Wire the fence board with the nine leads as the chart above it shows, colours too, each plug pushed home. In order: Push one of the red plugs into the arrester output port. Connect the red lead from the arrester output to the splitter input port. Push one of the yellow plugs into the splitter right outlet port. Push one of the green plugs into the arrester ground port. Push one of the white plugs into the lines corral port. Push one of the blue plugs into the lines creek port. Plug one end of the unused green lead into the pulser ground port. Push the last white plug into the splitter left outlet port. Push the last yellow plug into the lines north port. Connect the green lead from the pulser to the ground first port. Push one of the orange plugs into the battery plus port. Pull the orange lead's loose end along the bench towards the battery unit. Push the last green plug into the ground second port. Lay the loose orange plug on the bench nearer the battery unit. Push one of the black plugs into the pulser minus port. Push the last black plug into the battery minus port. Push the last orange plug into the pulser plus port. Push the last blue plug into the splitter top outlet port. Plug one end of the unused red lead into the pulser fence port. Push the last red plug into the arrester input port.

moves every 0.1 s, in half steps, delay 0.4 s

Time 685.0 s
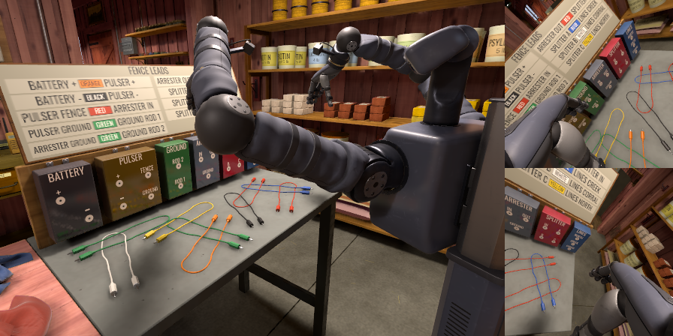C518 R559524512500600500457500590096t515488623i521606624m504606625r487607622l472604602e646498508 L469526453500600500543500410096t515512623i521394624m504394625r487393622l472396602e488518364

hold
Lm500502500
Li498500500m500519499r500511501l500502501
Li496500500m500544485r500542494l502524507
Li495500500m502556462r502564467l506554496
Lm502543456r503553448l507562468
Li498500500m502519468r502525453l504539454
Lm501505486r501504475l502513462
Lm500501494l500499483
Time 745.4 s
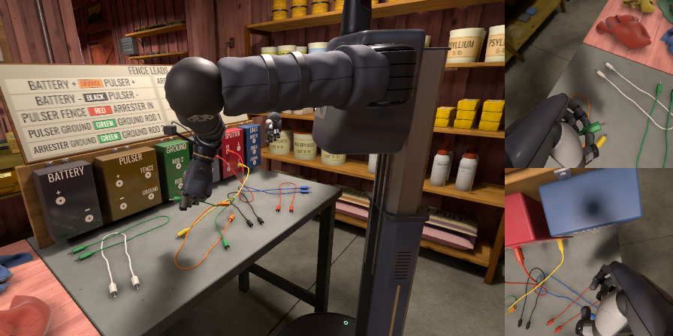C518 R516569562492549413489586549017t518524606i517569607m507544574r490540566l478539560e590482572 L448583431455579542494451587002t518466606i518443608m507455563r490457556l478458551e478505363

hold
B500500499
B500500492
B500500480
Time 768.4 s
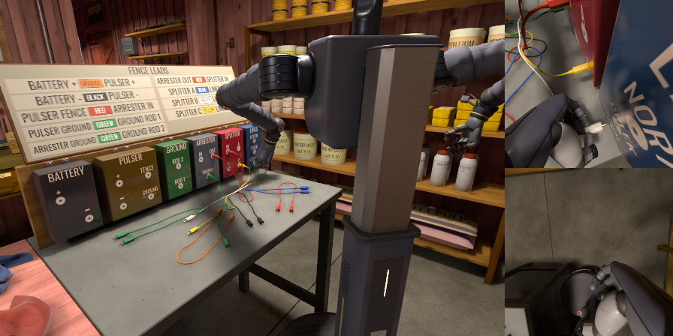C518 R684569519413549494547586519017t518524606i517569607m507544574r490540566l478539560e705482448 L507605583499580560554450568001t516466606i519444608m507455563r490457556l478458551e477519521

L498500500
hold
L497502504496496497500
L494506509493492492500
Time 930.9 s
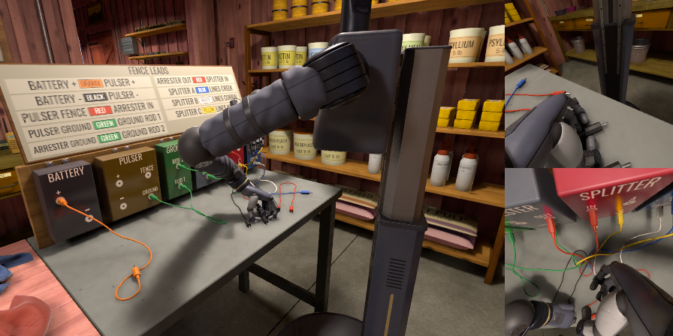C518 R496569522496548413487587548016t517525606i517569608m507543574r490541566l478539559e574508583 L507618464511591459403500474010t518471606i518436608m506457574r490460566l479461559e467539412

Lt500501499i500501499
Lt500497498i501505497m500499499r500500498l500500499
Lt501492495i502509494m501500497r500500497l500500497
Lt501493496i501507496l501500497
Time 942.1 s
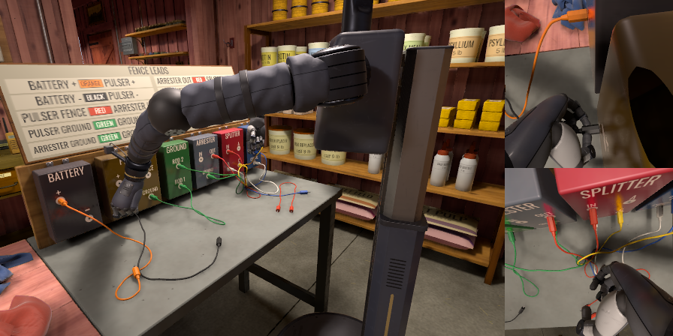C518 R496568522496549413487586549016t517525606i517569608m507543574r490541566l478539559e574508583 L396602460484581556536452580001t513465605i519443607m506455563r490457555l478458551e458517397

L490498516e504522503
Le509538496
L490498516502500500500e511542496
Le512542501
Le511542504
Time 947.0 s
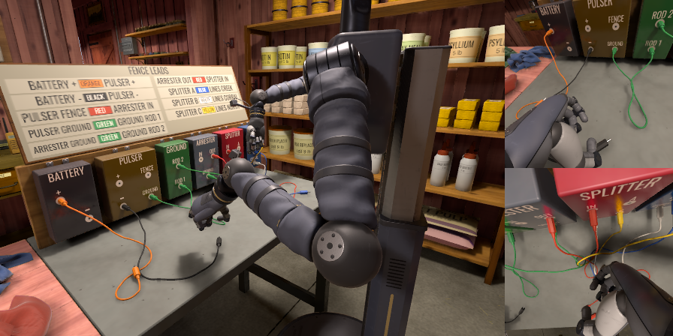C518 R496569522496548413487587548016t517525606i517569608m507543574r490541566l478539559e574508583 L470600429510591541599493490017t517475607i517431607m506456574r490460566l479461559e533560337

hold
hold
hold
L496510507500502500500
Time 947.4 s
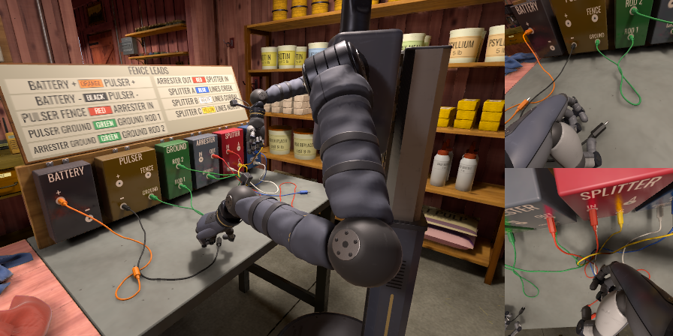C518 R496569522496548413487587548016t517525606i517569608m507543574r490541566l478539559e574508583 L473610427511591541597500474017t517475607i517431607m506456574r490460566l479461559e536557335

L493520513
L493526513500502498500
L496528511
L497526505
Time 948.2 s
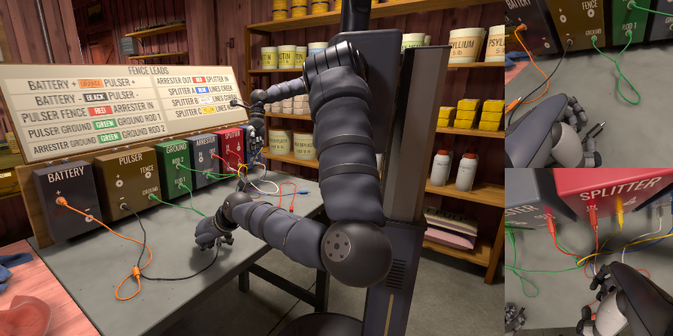C518 R496569522496548413487587548016t517525606i517569608m507543574r490541566l478539559e574508583 L471615430512591541596500472017t517475607i517431607m506456574r490460566l479461559e534560337

hold
Lt500496500i500505500
R500500500
Lt500496500
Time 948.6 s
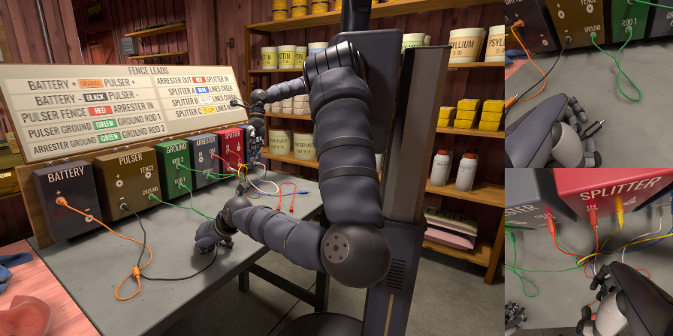C518 R496569522496548413487587548016t517525606i517569608m507543574r490541566l478539559e574508583 L471618430512590541596500472016t517475606i517431607m506456574r490460566l479461559e535561338

Lt500497500i501505500
hold
Lt500498500i501505500
Lt500498500i500505500
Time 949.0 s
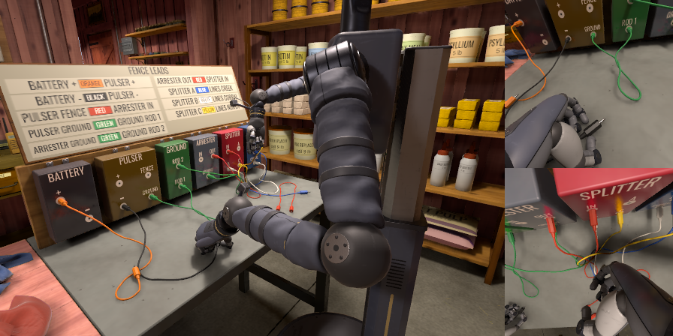C518 R496569522496548413487587548016t517525606i517569608m507543574r490541566l478539559e574508583 L471618430512591541596500472012t518472606i517435607m506456574r490460566l479461559e535561338

Lt500497500i500505500
Lt500499500i499500500
Lt500497498i501503498m500500499r500500499
Lt501492496i502507495m500500497r500500497l500500497
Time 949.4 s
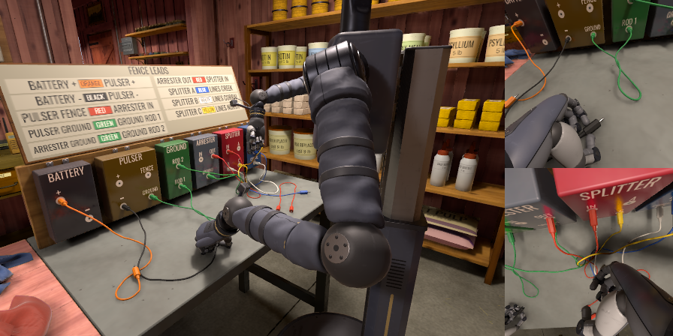C518 R496569522496548413487587548016t517525606i517569608m507543574r490541566l478539559e574508583 L471618430512591541596500472007t518470606i518439608m506456574r490460566l479461559e535561338

Lt501491496i502509495
Lt500496499i500505498m500500497r500500497l501500497
Li500506498m500500497r500500497l501499498
Lm500500497l501499498
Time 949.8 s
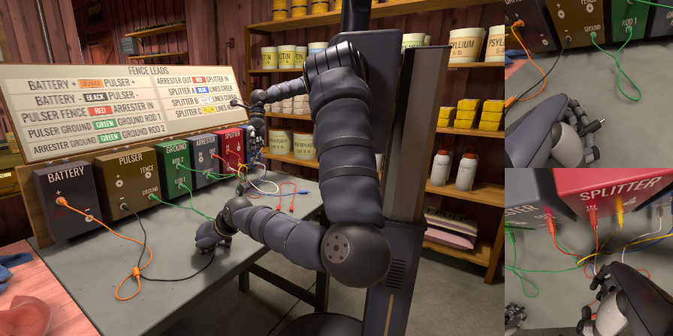C518 R496569522496548413487587548016t517525606i517569608m507543574r490541566l478539559e574508583 L471618430512591541596500472005t518468606i518441608m506456574r490460566l479461559e535561338

Lm500500497r500500497l500500498
Lm500500497r500500497l500500498
hold
Lm500500497r500499497l500499498
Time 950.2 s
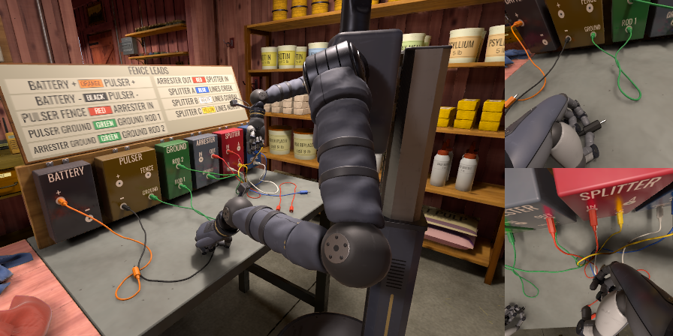C518 R496569522496548413487587548016t517525606i517569608m507543574r490541566l478539559e574508583 L471618430512591541596500472003t518466606i518442607m507456570r490460562l479460555e535561338

L500494500t501494497i502508496m500500497
L500484500t501492496i502509495
L497468504t501491496i502511495m500499498r499499499l500499499
L492450507498498500500
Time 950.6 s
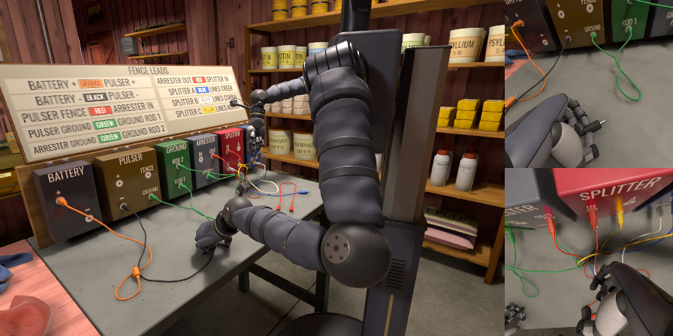C518 R496569522496548413487587548016t517525606i517569608m507543574r490541566l478539559e574508583 L471618430512591541596500472003t518466606i518442608m507456567r490460559l479460553e535561338

L483434515499492496500m500499499r500498499
L465422529498484491500e464528535
L446424542498476489500e447550567
L432436549497468485500t502490495i503511493e432556592
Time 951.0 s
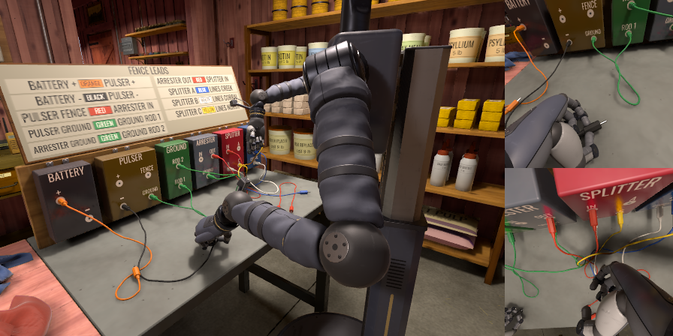C518 R496569522496548413487587548016t517525606i517569608m507543574r490541566l478539559e574508583 L471613431512591541596500473002t517466606i519442608m507455564r490459557l478459551e534560338

L421448545498460481500t501491496i502511494e423548604
L413454535500456480500t502489495i502513492e419532603
L408460521502456480500t502490495i499512492
L402464508502456480500t502492496i502510494e408486560
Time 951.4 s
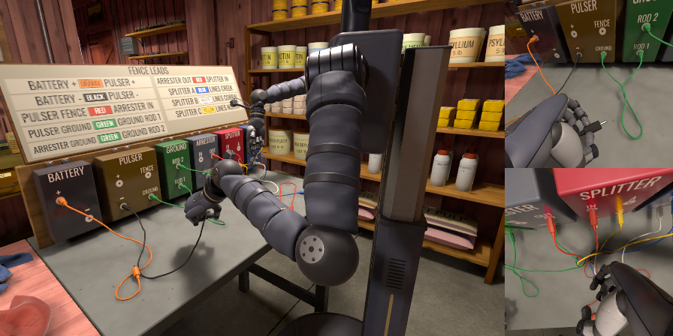C518 R496569522496548413487587549016t517525606i517569608m507543574r490541566l478539559e574508583 L462597438512590541599493487002t517466606i518443608m507455563r490457556l478458551e526566345

L401474495505454478500e404462527
L402482481506452481500t502491496i502511493e411448504
L405492468508454481500t502488495i503513492e430448493
L408502452510456484500t502486493i503515490e448454487
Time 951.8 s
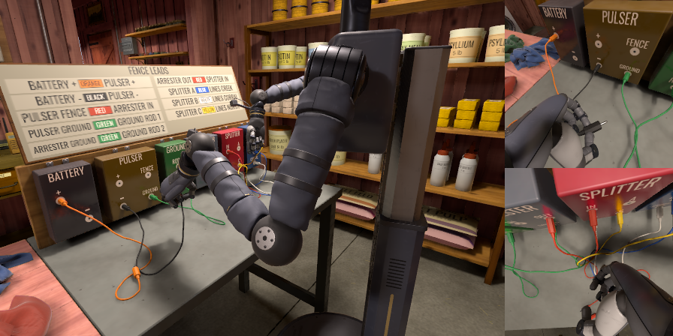C518 R496569522496548413487587548016t517525606i517569608m507543574r490541566l478539559e574508583 L443588445511588546596478519002t517466606i519443608m507455563r490457556l478458551e509573366

L412516445511458486500t503484492i504517489e464464488
L414528443511462488500t503482490i504518487
L416542452510468490500t503480489i504520486
L421556467508476493500
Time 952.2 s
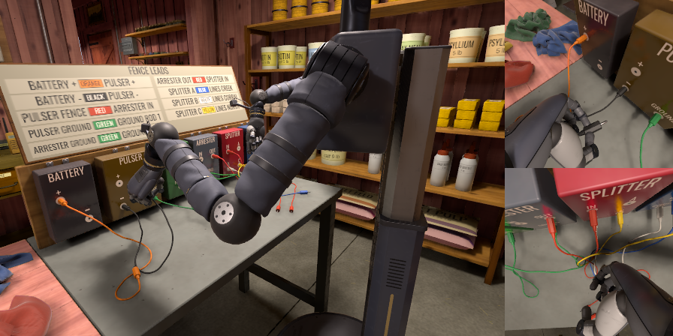C518 R496569522496548413487587548016t517525606i517569608m507543574r490541566l478539559e574508583 L424584441508585552582464545002t518466606i518443608m507455563r490457556l478458551e490563370

L425560488503486496500t503481489
L430552512502492498500t503479488
L442536524e463476549
L457520530
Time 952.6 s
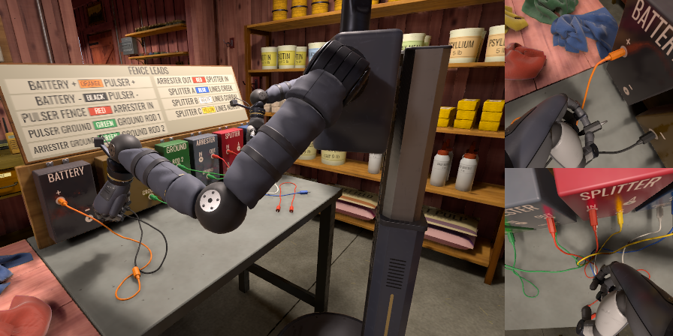C518 R496569522496548413487587549016t517525606i517569608m507543574r490541566l478539559e574508583 L402592429500579561560451563002t518466606i519443608m507455563r490457556l478458551e484558370

L473508521
L491504512
Lt502483491i503517489m500500499r499499499l500500499
Lt502487494i503513492m500500498l500499499
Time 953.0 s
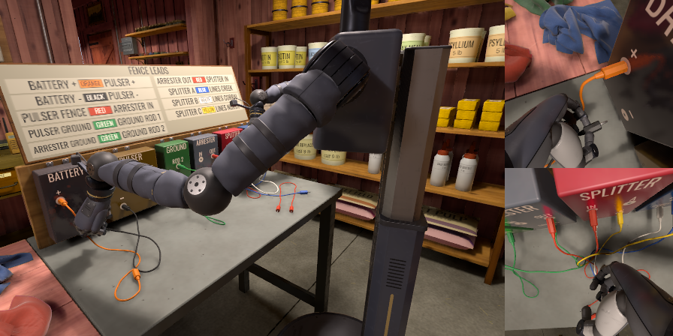C518 R496569522496548413487587548016t517525606i517569608m507543574r490541566l478539559e574508583 L388601432498578563556449565002t517465606i519443608m507455563r490457556l478458551e477554380

L500500500t502490496i502511495m500500499
Li502511494
Lm500500501l500501500
hold
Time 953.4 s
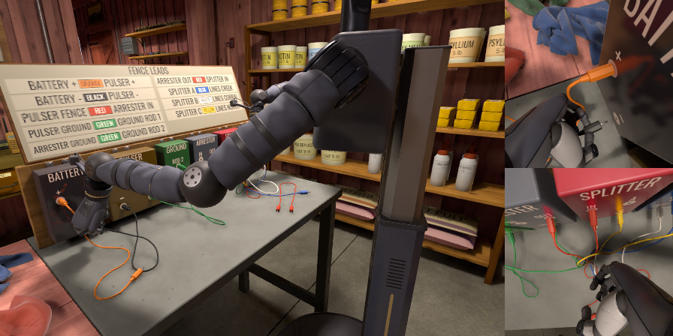C518 R496569522496548413487587548016t517525606i517569608m507543574r490541566l478539559e574508583 L386602434498578562556449565002t517466606i519443608m507455562r490457556l478458551e474552384

hold
hold
L493500505496502497500
L488500510495506495500
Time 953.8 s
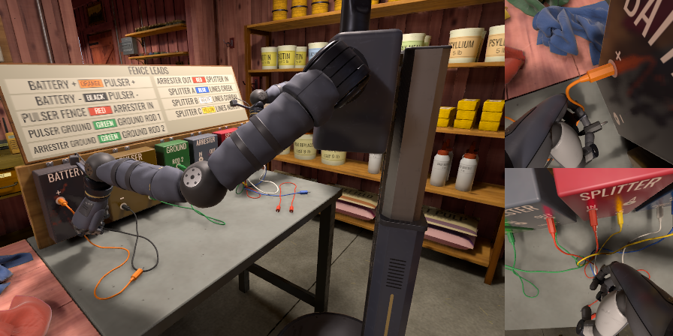C518 R496569522496548413487587548016t517525606i517569608m507543574r490541566l478539559e574508583 L386602434498578562556449566002t517466606i518443609m507455562r490456555l477458550e474552384

L485498513497506495500
L485500511496506497500
L487498512e482478517
L490498508e486482509
L493496505500500500500t502488495i503513493r500500501e491488506
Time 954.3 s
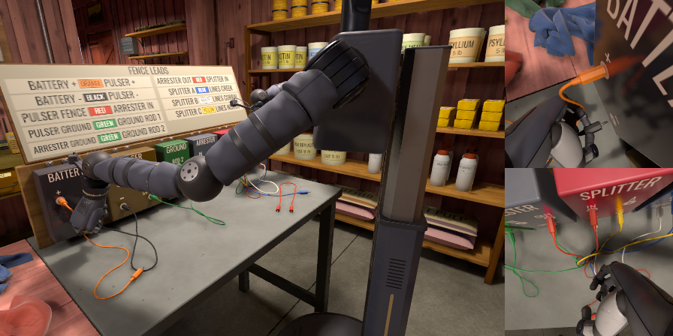C518 R496569522496548413487587548016t517525606i517569608m507543574r490541566l478539559e574508583 L384602435501579561557449565002t517466606i518443609m507455562r490456555l477458550e472550387

Lt502486493i503514491
Lt503484492i504516490
Lt504482490i504518488
Lt504481489i504520487
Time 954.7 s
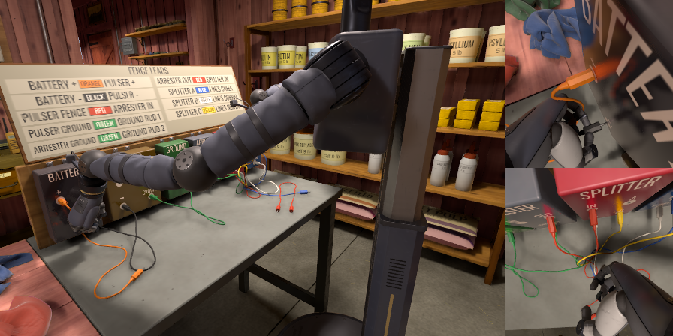C518 R496569522496548413487587549016t517525606i517569608m507543574r490541566l478539559e574508583 L382602436503580560557450565002t516466606i518443609m507455562r490456555l477458550e469546391

Lt505479487i505521485
L504500501502498502500
L511498496505496505500
L514500491505496505500
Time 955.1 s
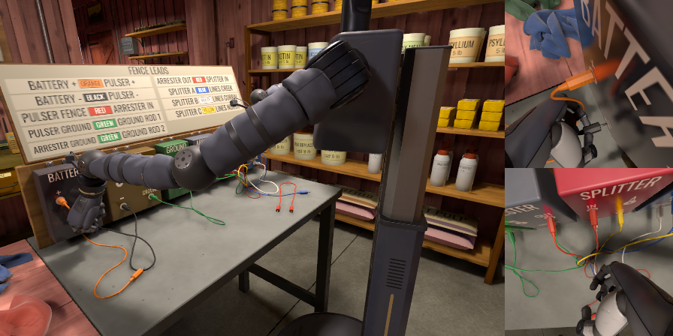C518 R496569522496548413487587548016t517525606i517569608m507543574r490541566l478539559e574508583 L382602436503580560557450565002t516465606i518443609m507455562r490457556l477458550e469545391

L513500486504498503500t503482490i504518488r500500499
L508500489t502487494i503514492m500500499l501499500
Lt502490496i502511494
Lt502490495
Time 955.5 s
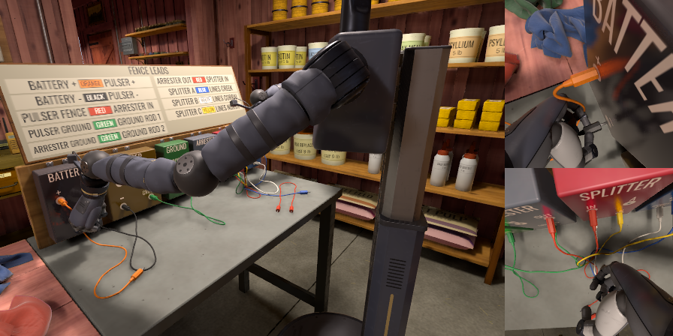C518 R496569522496548413487587548016t517525606i517569608m507543574r490541566l478539559e574508583 L383602436500579561557450565002t517465606i518443608m507455562r490457556l477458550e470547388

hold
L500498500502500502500
L497498504503498505500
L492500507503498505500
